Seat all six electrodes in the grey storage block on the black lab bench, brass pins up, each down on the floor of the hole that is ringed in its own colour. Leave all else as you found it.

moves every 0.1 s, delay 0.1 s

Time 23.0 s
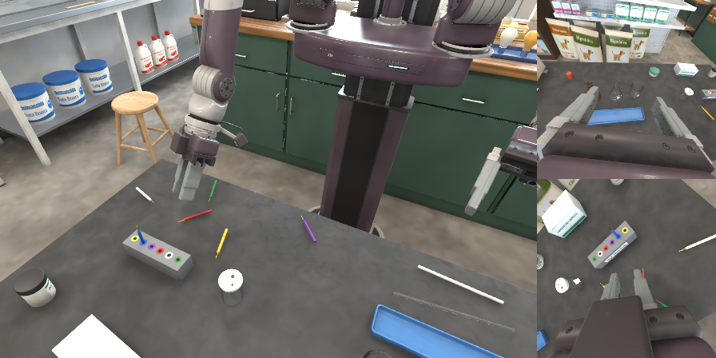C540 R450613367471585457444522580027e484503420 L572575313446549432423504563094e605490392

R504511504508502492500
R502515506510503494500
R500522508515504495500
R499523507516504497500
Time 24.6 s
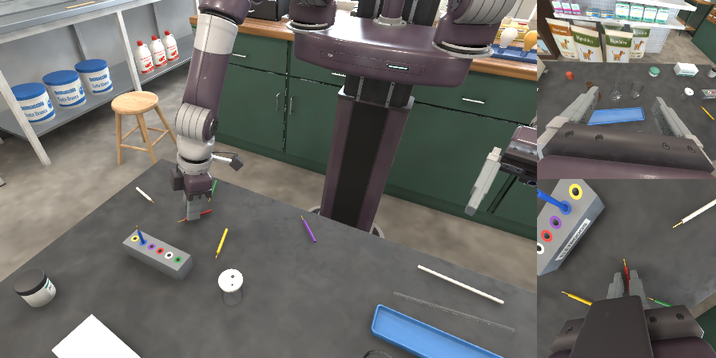C540 R450633371482598491454500589006e482522413 L572575313446549432423504563094e605490392

R500503501500512498500
R501501500501516497500
R501501501502518496500
R501501500501519496500
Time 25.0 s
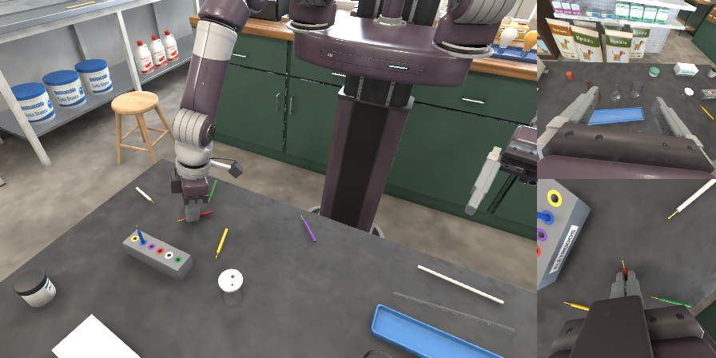C540 R450635372484599495471500596007e482525413 L572575313446549432423504563094e605490392

R500501499500520496500
R500501499500520496500
R500501500500520496500
R500501500500519496500
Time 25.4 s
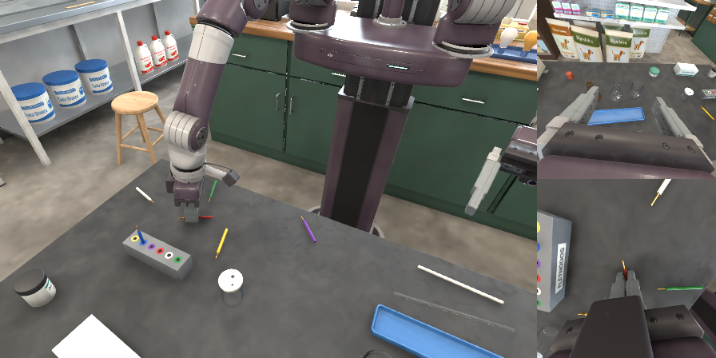C540 R450635371490600500499500600007e481528413 L572575313446549432423504563094e605490392

R500501501500519496500
R499501500499519496500
R499501500498520496500
R499500500498520496500
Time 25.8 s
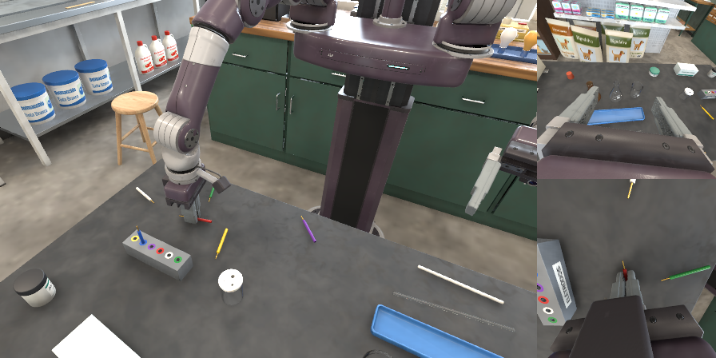C540 R450635371497600501527500596006e480531413 L572575313446549432423504563094e605490392

R498500500499519497500
R498500500498519497500
R499500501498519497500
R500500501498520497500
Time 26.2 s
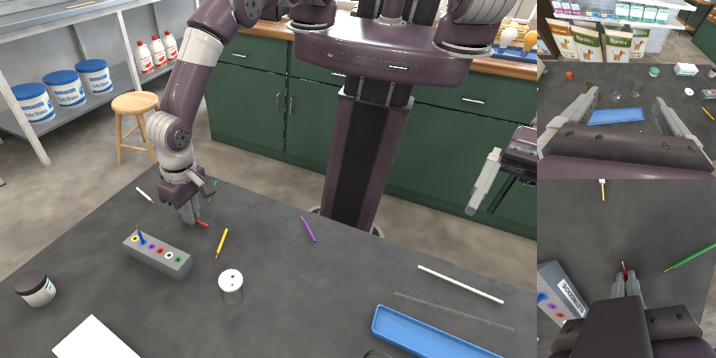C540 R450635370502600498553500585007e478532414 L572575313446549432423504563094e605490392

R500500501497520497500
R499500501497520497500
R499500502497518496504
R500499502493511493500
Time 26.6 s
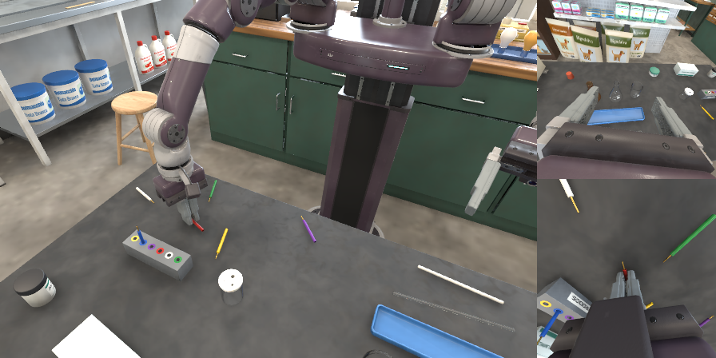C540 R449635370506600493575500566007e476532416 L572575313446549432423504563094e605490392

R499499502488504490500
R499498502485501489500
R499498502485500489500
R499499503486500489500
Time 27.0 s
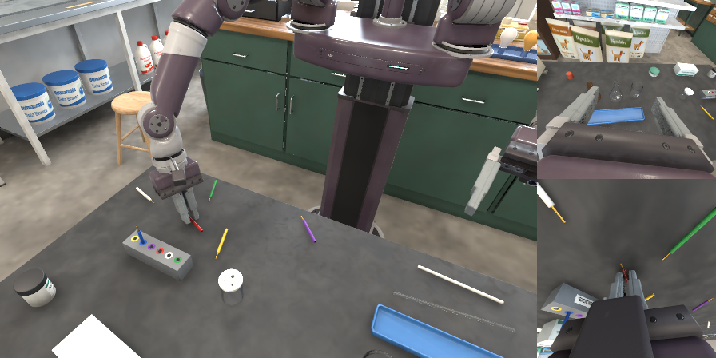C540 R449634370519595475579500561011e471530420 L572575313446549432423504563094e605490392

R500499502485500489500
R500499502485500489500
R500499502486499490500
R500500502491499494500
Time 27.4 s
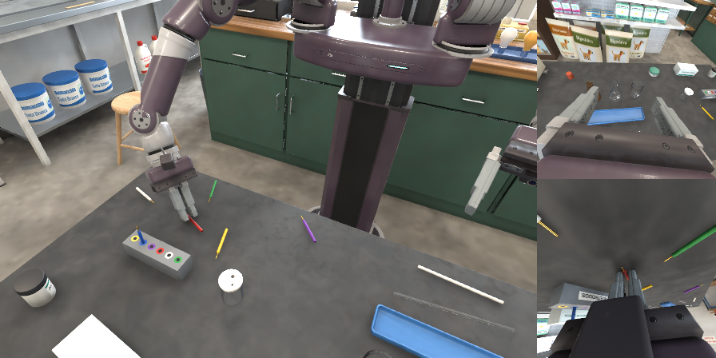C540 R449634371534583456579500561011e464534427 L572575313446549432423504563094e605490392

R500502502497500498489
hold
hold
R502502502
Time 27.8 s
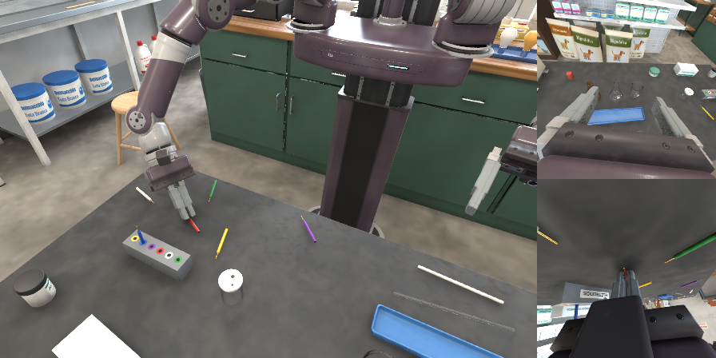C540 R449633371537579452579500561005e462537429 L572575313446549432423504563094e605490392

hold
R502503502504499502500
R502503502507499504500
R502503501505500504500
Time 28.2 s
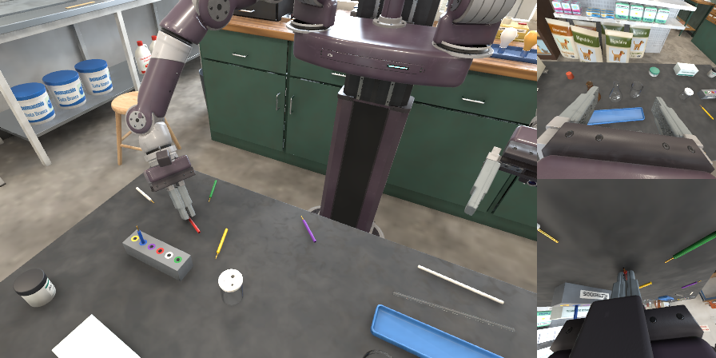C540 R448633371535582454579500561005e463536429 L572575313446549431423504563094e605490392

hold
hold
R502495502
R502487501
